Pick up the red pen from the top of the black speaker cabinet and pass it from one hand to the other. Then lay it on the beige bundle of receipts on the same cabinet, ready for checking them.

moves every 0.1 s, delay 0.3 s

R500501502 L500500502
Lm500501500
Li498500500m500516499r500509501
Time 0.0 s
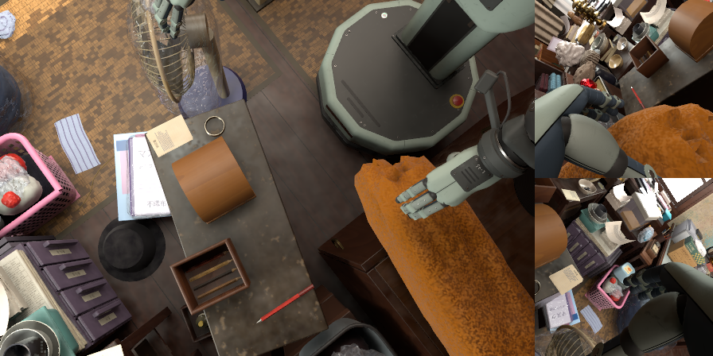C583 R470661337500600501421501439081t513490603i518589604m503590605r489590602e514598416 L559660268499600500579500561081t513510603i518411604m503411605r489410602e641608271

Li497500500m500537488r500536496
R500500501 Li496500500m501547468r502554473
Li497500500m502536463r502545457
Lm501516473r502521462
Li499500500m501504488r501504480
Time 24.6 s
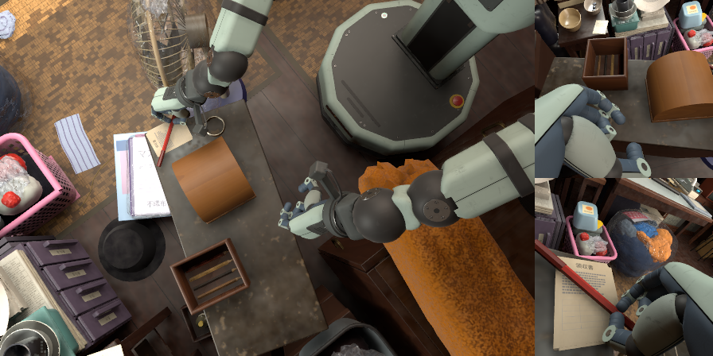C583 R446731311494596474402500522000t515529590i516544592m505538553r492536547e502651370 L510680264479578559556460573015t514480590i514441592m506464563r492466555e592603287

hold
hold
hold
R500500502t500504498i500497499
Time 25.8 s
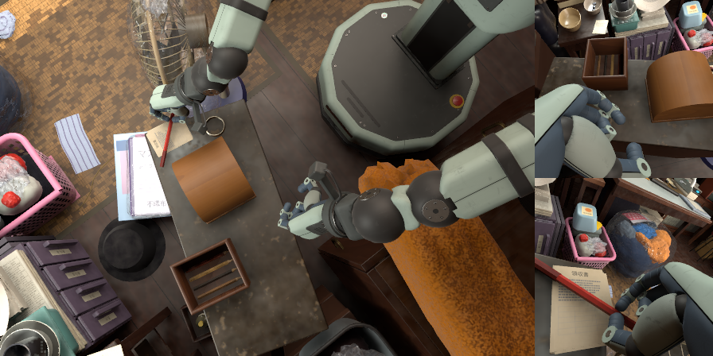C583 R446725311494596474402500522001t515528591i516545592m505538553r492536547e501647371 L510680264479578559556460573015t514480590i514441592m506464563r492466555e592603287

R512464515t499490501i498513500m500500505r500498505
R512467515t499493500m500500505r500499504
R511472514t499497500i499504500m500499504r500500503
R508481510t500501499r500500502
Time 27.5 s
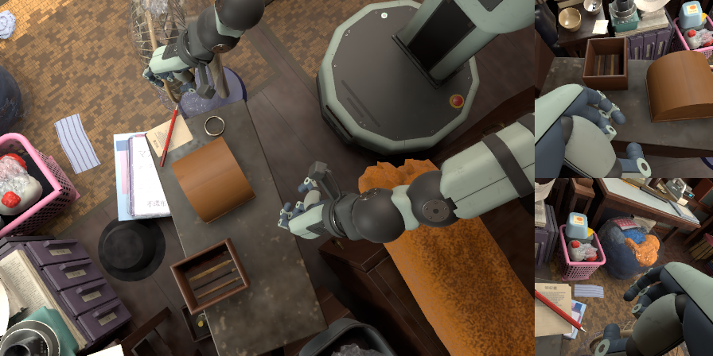C583 R453700319495597475402500522019t514517590i514561592m505536562r492534555e500627384 L510680264479578559556460573015t514480590i514441592m506464563r492466555e592603287

done
